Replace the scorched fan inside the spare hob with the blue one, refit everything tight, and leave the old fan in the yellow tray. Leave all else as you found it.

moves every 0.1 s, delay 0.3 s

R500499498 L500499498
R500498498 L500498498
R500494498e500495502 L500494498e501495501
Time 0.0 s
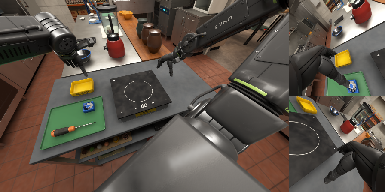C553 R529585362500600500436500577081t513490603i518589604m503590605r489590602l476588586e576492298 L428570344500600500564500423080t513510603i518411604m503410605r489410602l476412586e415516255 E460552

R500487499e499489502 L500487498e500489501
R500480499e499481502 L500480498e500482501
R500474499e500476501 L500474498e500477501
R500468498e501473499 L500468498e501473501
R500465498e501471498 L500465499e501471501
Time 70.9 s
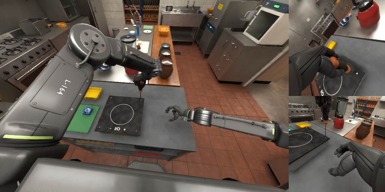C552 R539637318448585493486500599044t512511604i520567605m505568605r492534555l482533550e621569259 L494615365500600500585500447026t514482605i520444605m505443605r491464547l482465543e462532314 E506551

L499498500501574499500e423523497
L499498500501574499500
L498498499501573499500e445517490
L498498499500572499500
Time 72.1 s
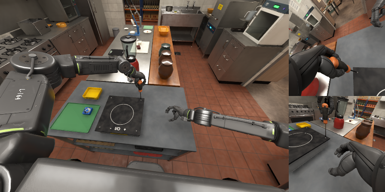C552 R539637319448585493486500599044t512511604i520567605m505568605r492534555l482533550e621569260 L494615365497600499409497460026t514482605i520444605m505443605r491464547l482465543e419547312 E506551

L502498497499553497500e559507512
L502498497500534498500
hold
hold
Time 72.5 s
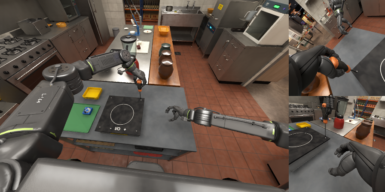C552 R539637318448585493486500599044t512511604i520567605m505568605r492534555l482533550e621569259 L493615366499600500405499532026t513482605i520444605m506443605r491464547l482465543e429559315 E506552

L498499499501503501500
L498499499
hold
hold
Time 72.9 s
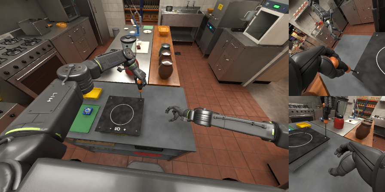C552 R539638318448585493486500599044t512511604i520567605m505568605r492534555l482533550e621569259 L494616366500600500414500551026t513482605i520443605m506443605r491464547l482465543e438560317 E506551

L499499497
L498499496500499500500
L498502496
L498504497
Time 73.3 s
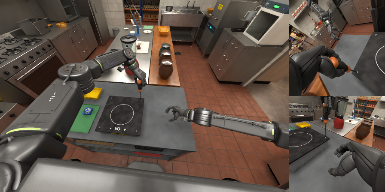C552 R539638318448585493486500599044t512511604i520567605m505568605r492534555l482533550e621569259 L493616366499600500415499552026t513482605i520443605m506443605r491464547l482465543e439560317 E506551

L499505498500495499500
L500504498500490499500
L500502497500479500500e477497497
L500501496500468500500
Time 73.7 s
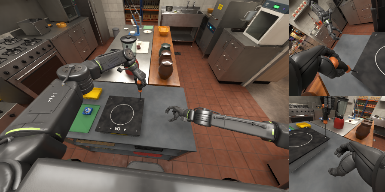C552 R539638318448585493486500599044t512511604i520567605m505568605r492534555l482533550e621569259 L493617365500600500414500552026t513482605i520443605m506443605r491464547l482465543e439560317 E506552

L500501496500456500500
L500500496500447499500e456480488
Re499500502 L500500496500441499500e465469489
L500500496500440499500e479456492
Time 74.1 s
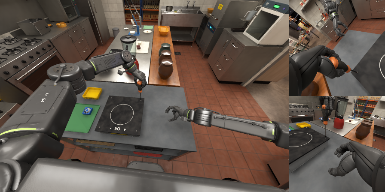C552 R539637319448585493486500599044t512511604i520567605m505568605r492534555l482533550e621569259 L494617365499600500404499529026t513482605i520444605m506443605r491464547l482465543e432559316 E506552

L501500496500444498500e498446496
L501500497501450498500e514445499
L500500496500454498500e516460500
L500501497500452499500e508489501
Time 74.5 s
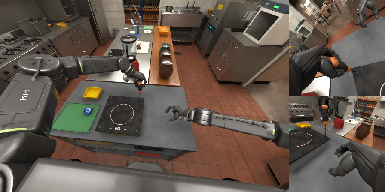C552 R539637319448585493486500599044t512511604i520567605m505568605r492534555l482533550e621569260 L494617365497600500406498466026t513482605i520444605m506443605r491464547l482465543e420550313 E506551

L499501498500447499500e503512503
L499500501502441499500
L498499503503438499500
L499499503503437500500e532511511
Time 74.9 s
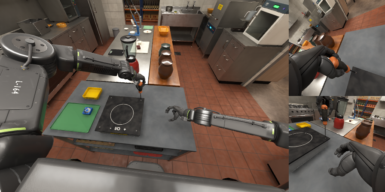C552 R539637319448585493486500599044t512511604i520567605m505568605r492534555l482533550e621569260 L494617364499600498436497423026t513482605i520444605m506443605r491464547l482465543e423536312 E506551

L500500501502437500500e545504512
L500500500501437501500e554495510
L500500499501437501500e563489507
L499500498500437502500e567488503
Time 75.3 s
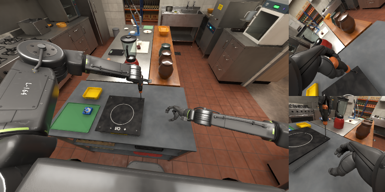C552 R539637319448585493486500599044t512511604i520567605m505568605r492534555l482533550e621569260 L494617364501600499497499400026t513482605i520444605m506443605r491464547l482465543e427541314 E506552

L499500498500438502500e568491499
L499500498500443501500e567491495
L500500499500450501500e561495492
L500500499501466501500
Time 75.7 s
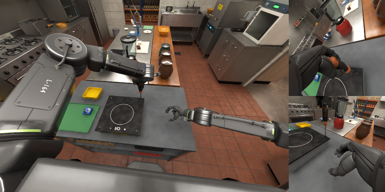C552 R539637319448585493486500599044t512511604i520567605m505568605r492534555l482533550e621569260 L494617365501600499561499421026t513482605i520444605m506443605r491464547l482465543e444538317 E506552

Lt503479494
L500500498500492500500
hold
L499500498
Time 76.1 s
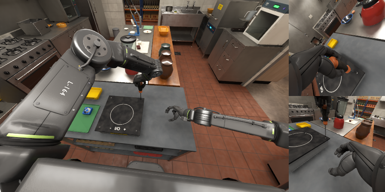C552 R538637319448585493486500599044t512511604i520567605m505568605r492534555l482533550e620569260 L493617365500600500592500460026t513482605i520444605m506443605r491464547l482465543e462535315 E506552

hold
hold
L499496498500502501500
L499493498500505501500
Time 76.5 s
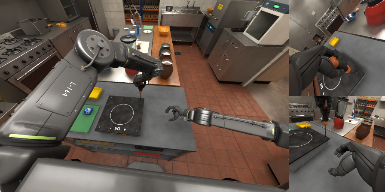C552 R539637319448585493486500599044t512511604i520567605m505568605r492534555l482533550e621569260 L494617364500600500593500464026t513482605i520443605m506443605r491464547l482465543e464535314 E506551

L498492499500514500500
L498494499500526500500
L498497499500543500500e469486501
L498499499499558500500e449495504
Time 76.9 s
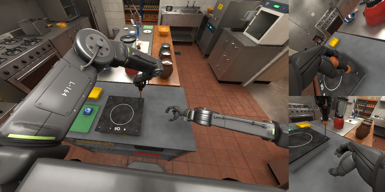C552 R539637319448585493486500599044t512511604i520567605m505568605r492534555l482533550e621569260 L494616364500600500592500461026t514482605i520443605m506443605r491464547l482465543e464534314 E506552

L499499499499567499500e432505504
L499498499500572499500e421519502
L499498499501573499500e423522497
L498498500501574499500
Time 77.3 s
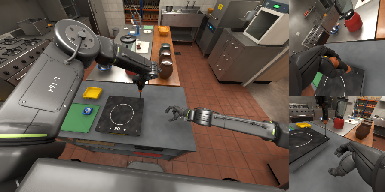C552 R538637319448585493486500599044t512511604i520567605m505568605r492534555l482533550e620569260 L493615365499600499564500423026t514482605i520443605m506443605r491464547l482465543e455530315 E506552

L498498499501573499500e445516490
L498498499501572499500
L498498499501566498500
L499497502502558498500e480519496
